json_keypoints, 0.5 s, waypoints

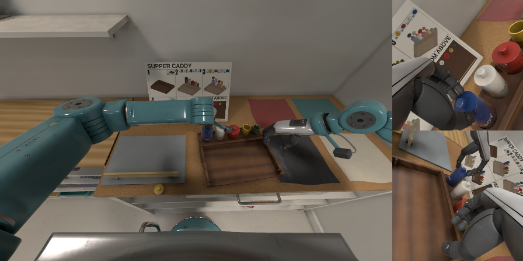R 403 -288 943, 0 0 -100, 57 82 0, 32, tips 15 24 124, 21 70 125, 4 70 125. L 507 -53 916, 4 1 -100, -97 26 -3, 34, tips 15 -21 124, 21 -71 125, 4 -71 126. Base. Head 0 52. Camera 143 0 1356, 62 0 -79, 0 -100 0
{"right": {"points": [403.5, -288.3, 1062.7, 388.3, -309.6, 942.8, 417.8, -267.2, 942.7], "thumb": [14.8, 23.5, 124.2], "index": [21.0, 70.4, 125.2], "middle": [4.0, 70.0, 125.1]}, "left": {"points": [502.6, -54.4, 1035.4, 480.9, -45.8, 914.6, 533.4, -59.8, 916.4], "thumb": [15.1, -21.4, 124.0], "index": [20.9, -70.7, 125.2], "middle": [4.4, -70.8, 125.6]}, "base": [0.0, 0.0, 0.000], "head": [0.002, 0.907]}

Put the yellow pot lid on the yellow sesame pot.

{"right": {"points": [403.4, -288.4, 1062.6, 388.0, -309.9, 942.7, 417.7, -267.2, 942.6], "thumb": [14.6, 23.5, 124.2], "middle": [4.0, 69.5, 125.5]}, "left": {"points": [502.6, -54.5, 1050.5, 481.6, -46.0, 929.7, 532.8, -59.6, 931.5], "thumb": [14.9, -22.8, 123.9], "index": [20.6, -70.5, 125.2], "middle": [4.4, -71.6, 125.0]}, "base": [-0.2, 0.0, 0.000], "head": [0.000, 0.907]}
